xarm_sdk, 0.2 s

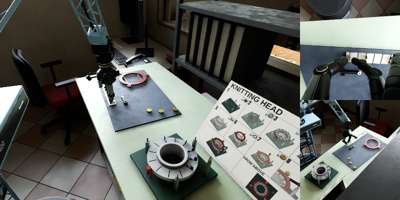R 504 364 62, 0 -2 -100, -10 99 -2, 8, tips 0 -17 176, 30 122 159, 0 14 178, -30 124 157. Base. Camera 476 -516 632, 23 79 -57, 96 -28 0
arm.set_servo_cartesian([503.8, 363.9, 61.6, -179.1, 0.2, -174.3])
arm.set_gripper_position(43)
arm.move_thumb(0.0, -17.1, 176.1)
arm.move_index(30.3, 122.5, 159.0)
arm.move_middle(0.0, 14.0, 178.2)
arm.move_ring(-30.3, 124.4, 156.8)
base.move(0.0, 0.0, 0.0)

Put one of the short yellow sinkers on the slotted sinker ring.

arm.set_servo_cartesian([503.1, 362.9, 50.4, -179.1, 0.2, -174.3])
arm.set_gripper_position(42)
arm.move_thumb(0.0, -17.0, 176.2)
arm.move_index(30.3, 125.7, 156.0)
arm.move_middle(0.0, 14.1, 178.3)
arm.move_ring(-30.3, 123.9, 157.5)
